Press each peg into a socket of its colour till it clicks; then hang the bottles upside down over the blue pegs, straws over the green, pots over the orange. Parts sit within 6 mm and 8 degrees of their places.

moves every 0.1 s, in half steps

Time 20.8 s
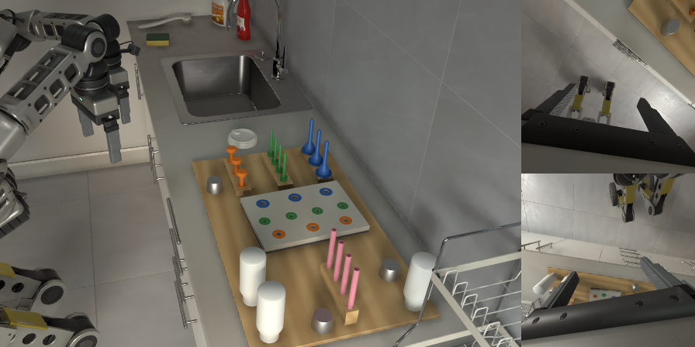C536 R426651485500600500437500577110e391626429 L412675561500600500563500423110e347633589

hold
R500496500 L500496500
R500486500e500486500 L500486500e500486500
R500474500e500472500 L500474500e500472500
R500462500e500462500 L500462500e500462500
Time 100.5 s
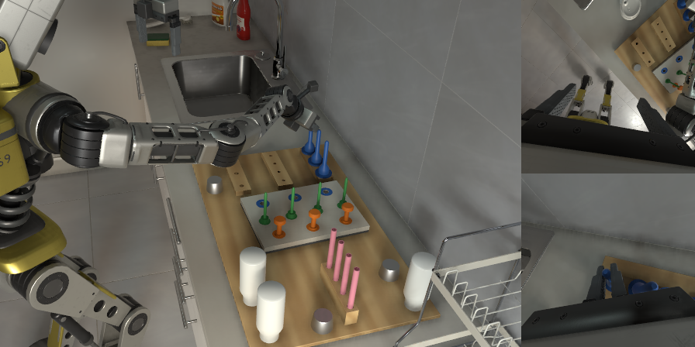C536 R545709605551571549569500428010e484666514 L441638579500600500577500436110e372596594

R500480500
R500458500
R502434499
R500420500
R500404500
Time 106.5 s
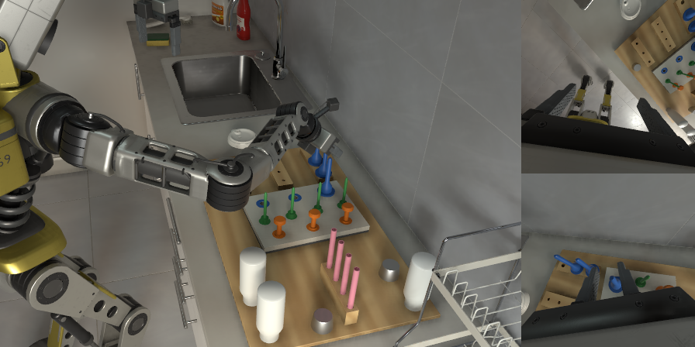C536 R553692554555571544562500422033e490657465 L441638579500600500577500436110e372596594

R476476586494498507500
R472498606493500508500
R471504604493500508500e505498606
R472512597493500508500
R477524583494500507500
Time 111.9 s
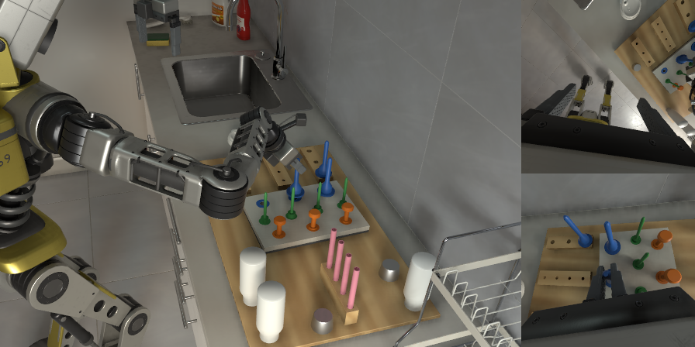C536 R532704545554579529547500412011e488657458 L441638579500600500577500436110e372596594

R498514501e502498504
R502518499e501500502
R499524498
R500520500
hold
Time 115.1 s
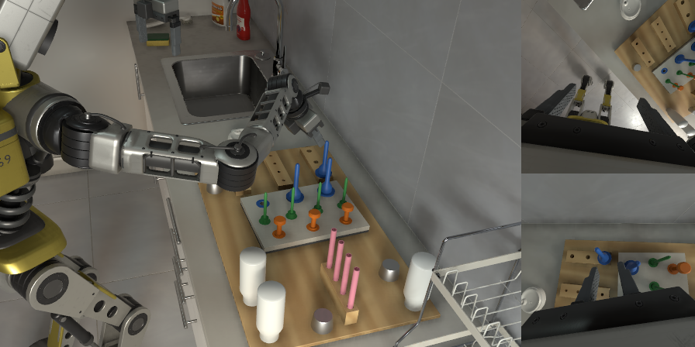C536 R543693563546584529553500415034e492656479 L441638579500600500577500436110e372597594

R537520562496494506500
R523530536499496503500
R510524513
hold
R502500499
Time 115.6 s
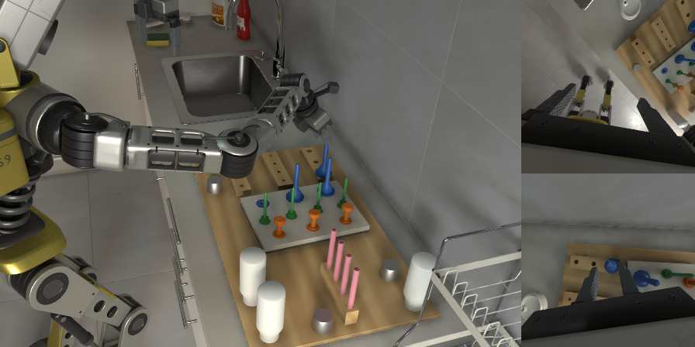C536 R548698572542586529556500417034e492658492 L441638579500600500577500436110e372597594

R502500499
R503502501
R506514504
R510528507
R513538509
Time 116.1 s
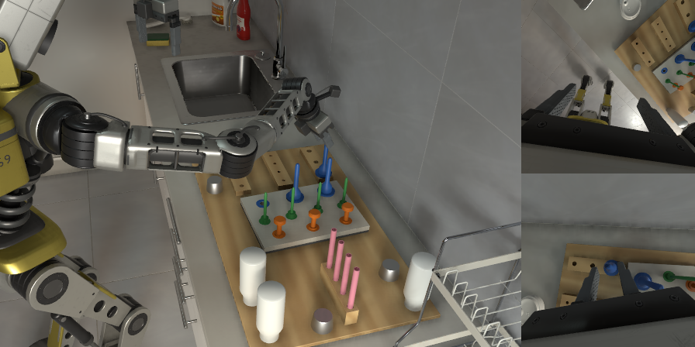C536 R550701573543586529556500417034e492659493 L441638579500600500577500436110e372597594

R517544512
R516542510
R511532510
R506518504
hold
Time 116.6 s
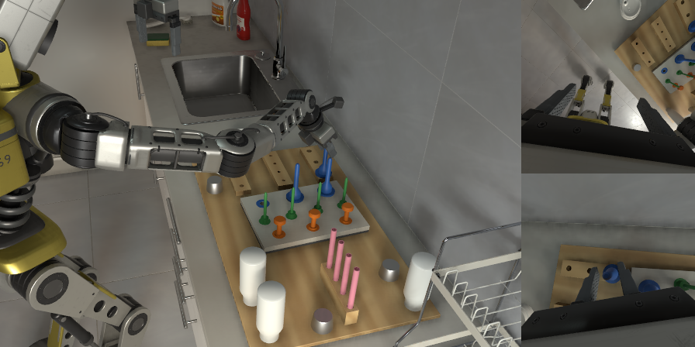C536 R553710575543586529556500417034e490662498 L441638579500600500577500436110e372597594

hold
R500498500500500500466
hold
hold
hold
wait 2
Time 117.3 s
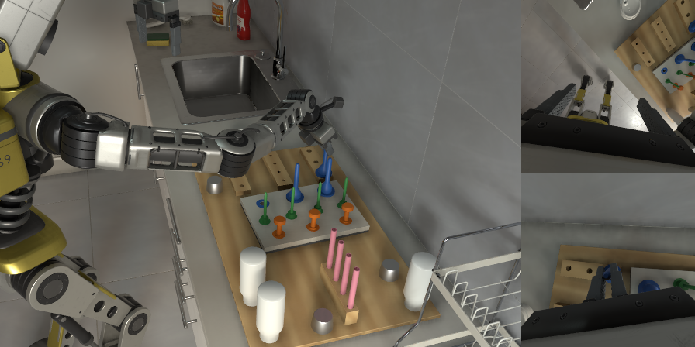C536 R553710575543586529556500417011e490662498 L441638579500600500577500436110e372597594

R500482500
R500460500
R500440500
R500428500
R496416495
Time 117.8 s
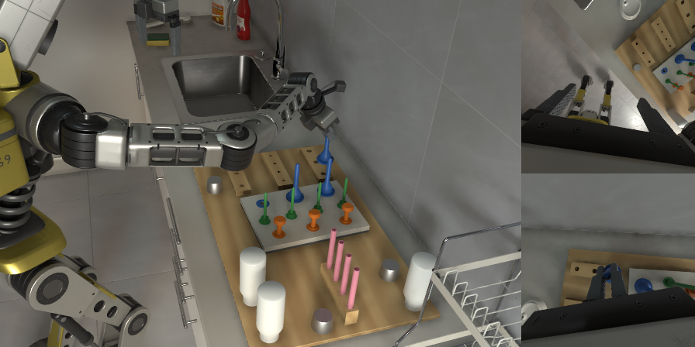C536 R553696575543586529556500417011e491657498 L441638579500600500577500436110e372597594

R486408489
R471412476e509462467
R458424462500502500500
R445446448498504501500
R433466441
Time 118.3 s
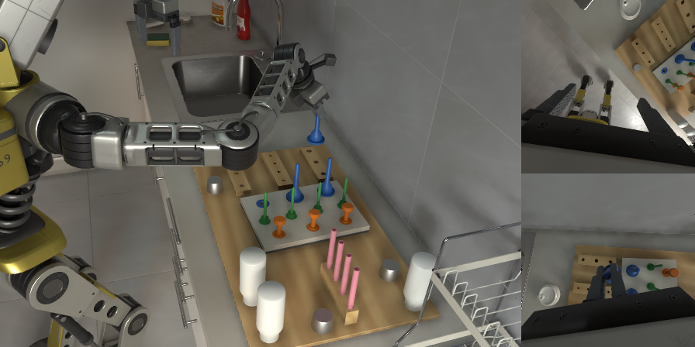C536 R544677567544585528555500416011e493649487 L441638579500600500577500436110e372596594

R426484435498504501500
R425496433501504502500
R425504433501504502500
R425508433
R426522435498504501500
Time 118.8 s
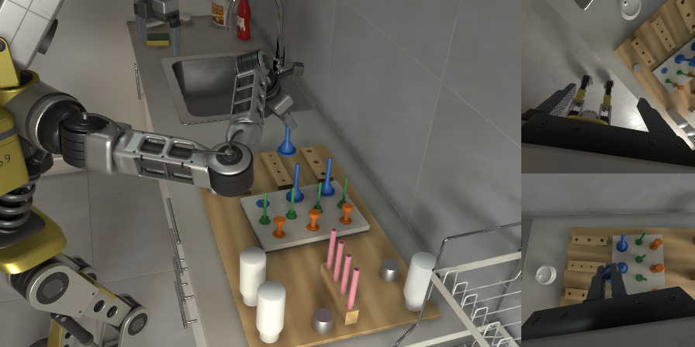C536 R522675548545585527552500415011e491649466 L441638579500600500577500436110e372596594

R432538439
R443562449499502503500
R456580463499502503500
R474590477
R486590489
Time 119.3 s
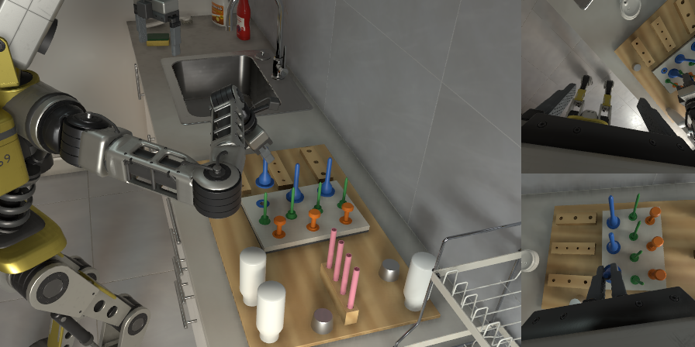C536 R510694538545586526550500413011e486651452 L441638579500600500577500436110e372596594

R494572496
R499550498
R502528499
R500512500
R500502500
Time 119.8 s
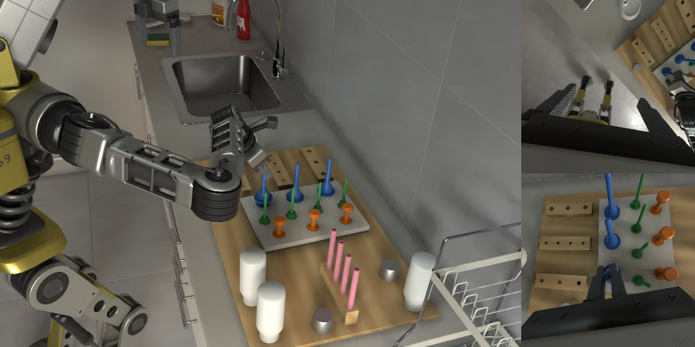C536 R510704537544586526550500413011e485653451 L441638579500600500577500436110e372596594

hold
R500500500
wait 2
R500502500
R501504502
R501508502
R498514501
R498520501
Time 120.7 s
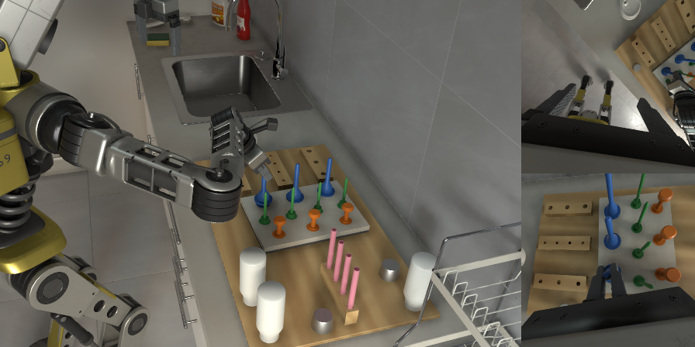C536 R510706537544586526550500413011e485653451 L441638579500600500577500436110e372596594

R500524500
R500520500
hold
hold
R500526500
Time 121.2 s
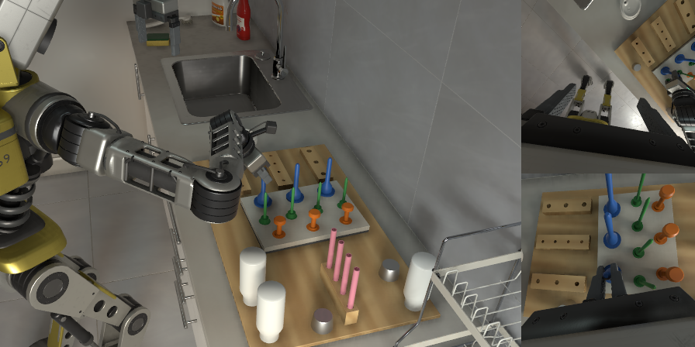C536 R510707537545586526550500413011e485654451 L441638579500600500577500436110e372596594

R500534500
R500534500
R500528500
R500528500499500503500
hold
R500526500
R500514500
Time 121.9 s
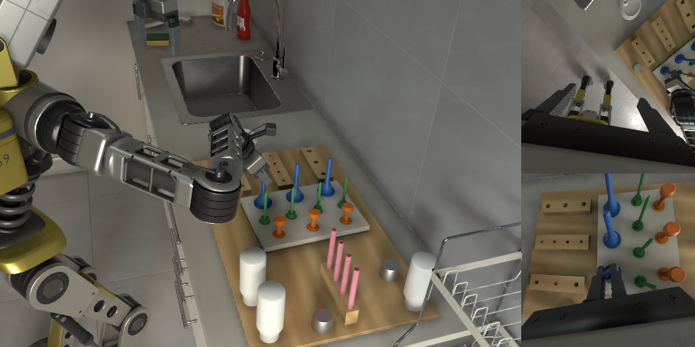C536 R510708537546585526550500413011e485654451 L440638579500600500577500436110e372596594

R500500500
R500498500
hold
hold
hold
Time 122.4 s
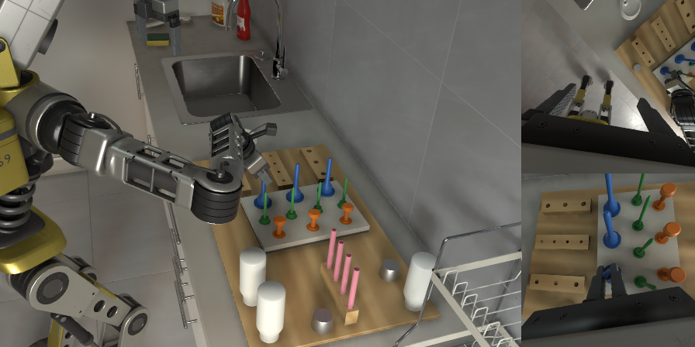C536 R510708537545585526550500413011e485654451 L441638579500600500577500436110e372596594

R500498500499500503523
hold
R498498501
R498500501500500500500
hold
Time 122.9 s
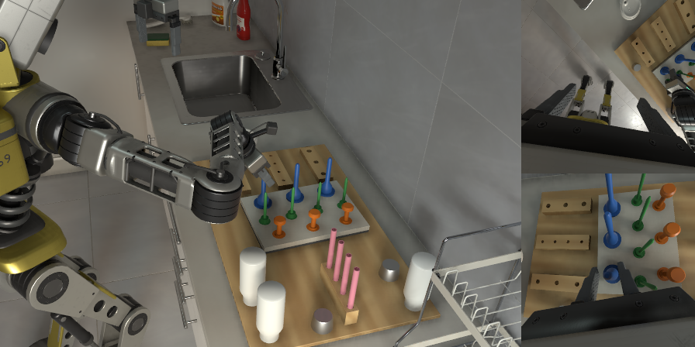C536 R510708538545586526550500413034e485654451 L441638579500600500577500436110e372596594

hold
R494480496
R488454492
R483426486
R485412478500502500505
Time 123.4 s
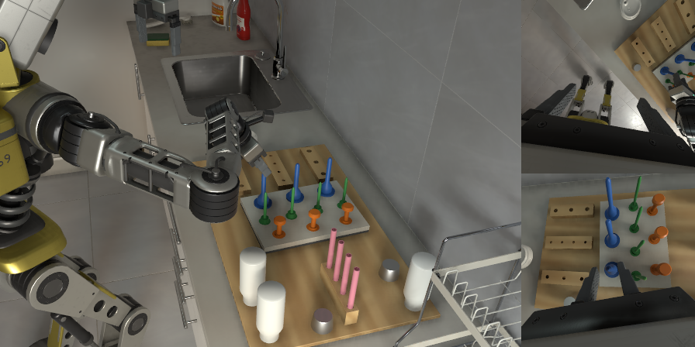C536 R507696535545586526550500413034e484651449 L441638579500600500577500436110e372596594

R520436458499508498500
R559472437500514496504
R580494426501518493500
R584498424501518493505
R584498424501518493500e471486461
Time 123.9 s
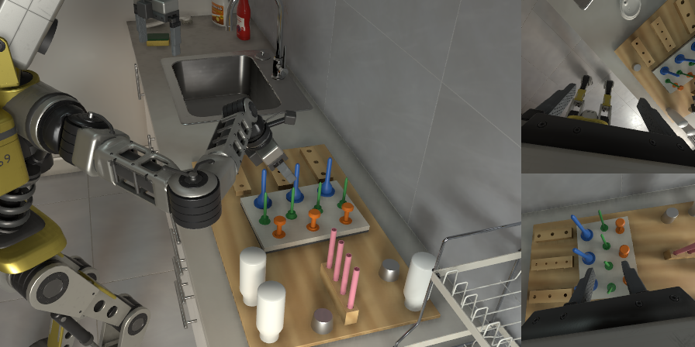C536 R524690518552583520537499407048e477645438 L441638579500600500577500436110e372596594

R584500424501518493504e476492467
R584500424501520493500e479496474
R584498424501520493505
R581500423501518493500
R581498423501518493504
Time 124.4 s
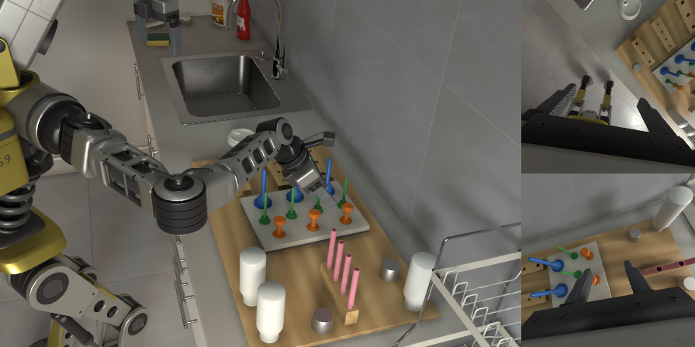C536 R546690497560580511520498402061e472643432 L441638579500600500577500436110e372597594

R582498425501518493500
R584498424501518493505
R582498425500520491500
R582498425500520491504
R582500425501518493500
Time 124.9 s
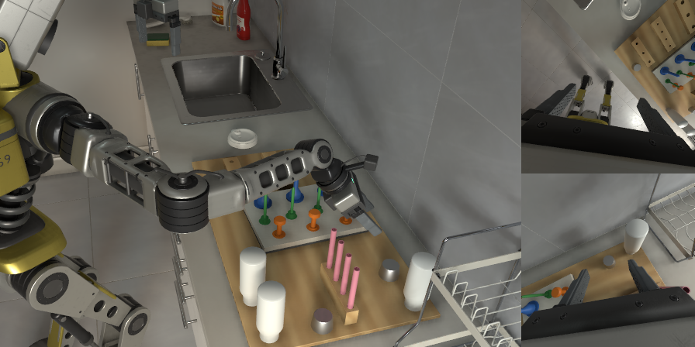C536 R566689478565576501505498400070e473644433 L441638579500600500577500436110e372597594

R582500425501518493505
R581500427501518493500
R575502433501518493500
R551518452501516493500
R525530478501514493500
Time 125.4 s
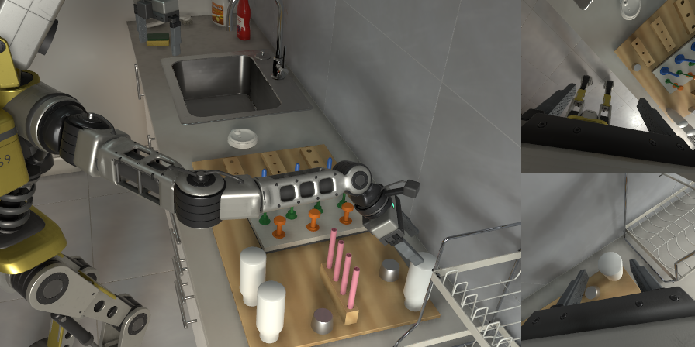C536 R586692459569572491487500401075e479647441 L441638579500600500577500436110e372597594

R508522494
R502508499
hold
hold
R509516500
R517532499
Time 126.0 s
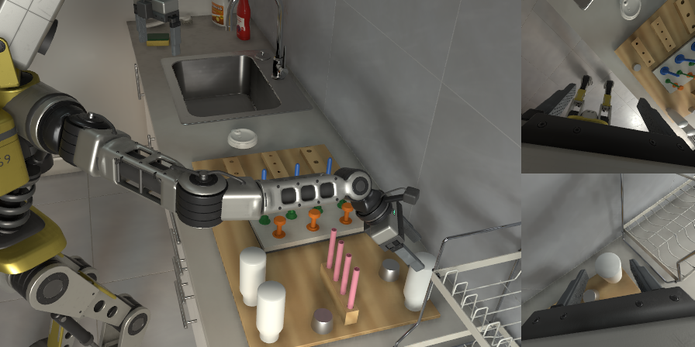C536 R587694458570571489485500401075e480648442 L441638579500600500577500436110e372597594

R524544500
R526546499
R523544498
R521536497
R512522497
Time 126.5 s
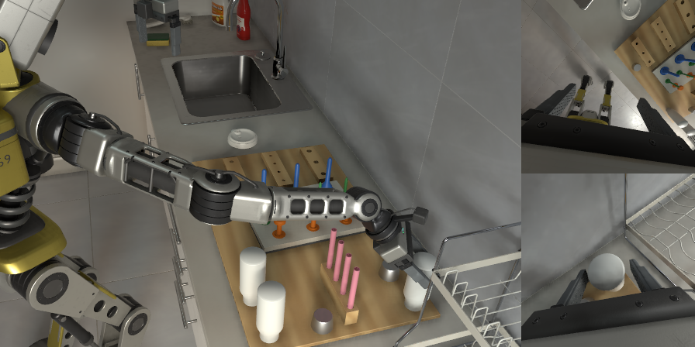C536 R593706457570571490485500401075e485654451 L441638579500600500577500436110e372597594

hold
hold
R500498500500502500478
hold
R501500502500500500500
